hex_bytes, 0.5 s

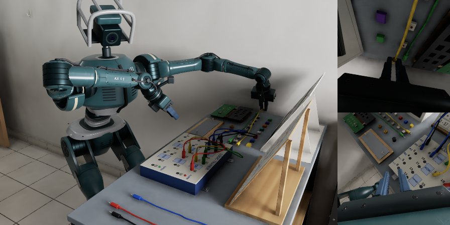R 22 453 1155, 58 76 30, 48 -1 -88, 22. L 491 546 1496, 23 90 36, -85 0 53, 11. Base. Camera 600, 0 36 93, 100 0 0

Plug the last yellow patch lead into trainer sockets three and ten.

800800800800800800CBE84880630F800B647E5FF9800800800
